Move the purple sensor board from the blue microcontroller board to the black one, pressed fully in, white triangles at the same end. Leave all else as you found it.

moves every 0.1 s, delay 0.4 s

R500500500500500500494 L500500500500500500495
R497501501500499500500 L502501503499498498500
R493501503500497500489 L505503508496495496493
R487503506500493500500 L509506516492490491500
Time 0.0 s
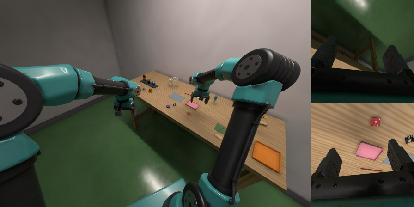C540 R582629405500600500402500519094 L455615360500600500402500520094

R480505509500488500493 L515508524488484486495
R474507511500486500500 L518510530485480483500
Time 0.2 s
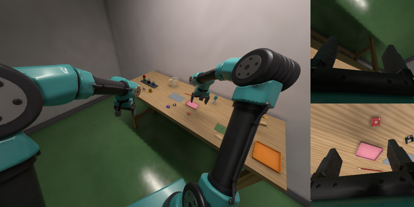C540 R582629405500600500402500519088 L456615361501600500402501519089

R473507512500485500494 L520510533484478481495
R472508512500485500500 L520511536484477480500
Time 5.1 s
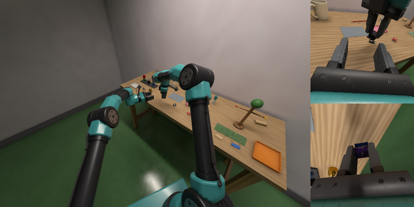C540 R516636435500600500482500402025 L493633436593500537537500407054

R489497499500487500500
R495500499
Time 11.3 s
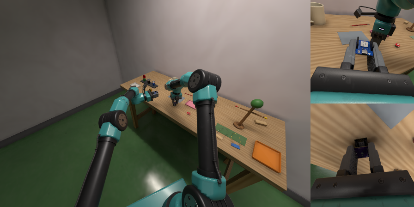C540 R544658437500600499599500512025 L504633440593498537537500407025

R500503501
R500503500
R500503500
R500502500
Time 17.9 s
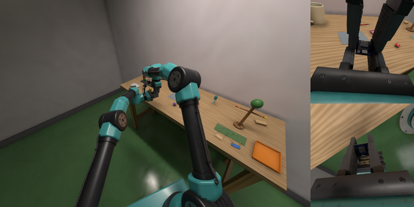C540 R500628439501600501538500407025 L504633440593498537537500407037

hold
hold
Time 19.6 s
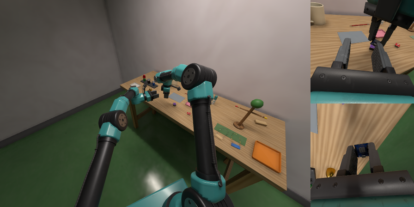C540 R524642433501600500474500403025 L504633440593498537537500407044

R502521498500506500500
R501515498
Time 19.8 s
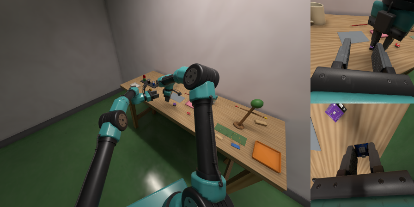C540 R527649431500600500455500411025 L504633440593498537537500407044

R500509499
R500504500
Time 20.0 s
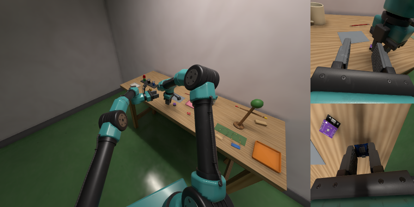C540 R528656429500600500442500418025 L504633440593498537537500407044

R500502500
R500501500
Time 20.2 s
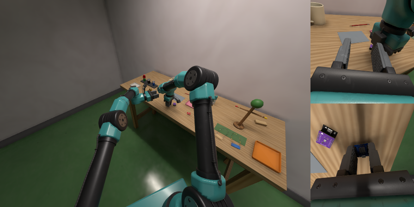C540 R528660429500600500440500420025 L504633440593498537537500407044

hold
hold
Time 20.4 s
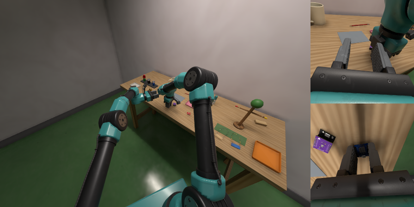C540 R528662429500600500440500420025 L504633440593498537537500407044

R500500500500501500513
hold
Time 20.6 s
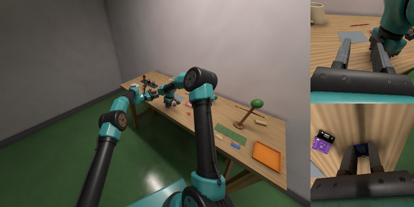C540 R529662429500600500440500420025 L504633440593498537537500407044

hold
hold
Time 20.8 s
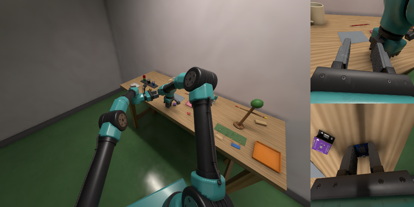C540 R529662429500600500440500420025 L504633440593498537537500407044

R502489500500500500508
R506470498
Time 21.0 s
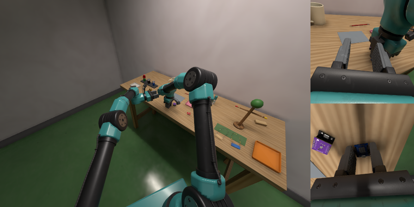C540 R529662429500600500439500420038 L504633440593498537537500407044

R510459496500500500504
R514463495
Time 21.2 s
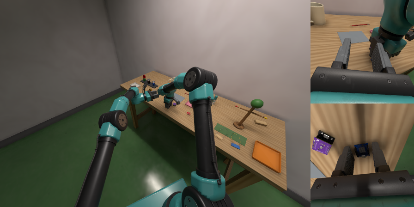C540 R529662429500600500439500420038 L504633440593498537537500407044

R513475496
R507489498
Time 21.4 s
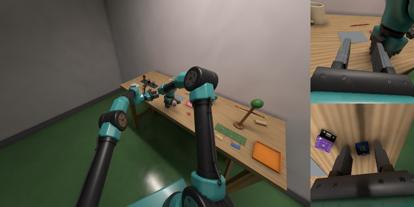C540 R529658428500600500439500420046 L504633440593498537537500407044

hold
hold
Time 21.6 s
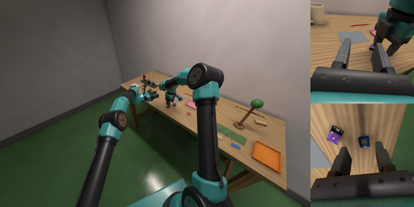C540 R533647427500600500439500420050 L504633440593498537537500407044

hold
hold
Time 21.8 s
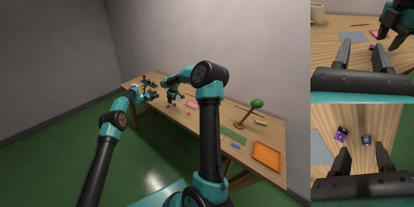C540 R535644427500600500439500420050 L504633440593498537537500407044

hold
hold
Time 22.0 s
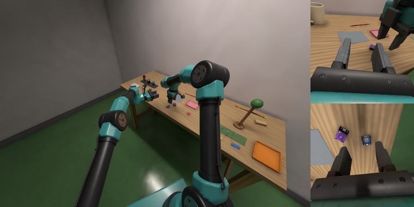C540 R535644427500600500439500420050 L504633440593498537537500407044

hold
hold
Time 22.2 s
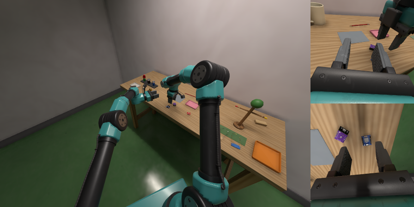C540 R535644427500600500439500420050 L504633440593498537537500407044

hold
hold
